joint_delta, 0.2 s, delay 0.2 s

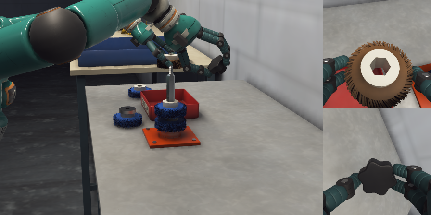R joints 123 86 -73 109 -112 72 -96, 648 -282 245, 74 -5 -67, 59 -45 68, 38, tips 0 -28 145, 12 27 146, -12 25 146. L joints 108 62 -57 107 -118 71 -40, 647 80 188, 67 -28 -69, -38 -92 1, 81, tips 0 52 145, 12 -45 147, -12 -46 147. Torso joints 361. Base. Camera 222 -1274 464, 27 92 -29, 96 -28 0

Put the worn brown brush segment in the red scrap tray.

R500500500500500500500485t500513496i500488497m500494499 L400546488506437423501485t500483499i500514499m500515499
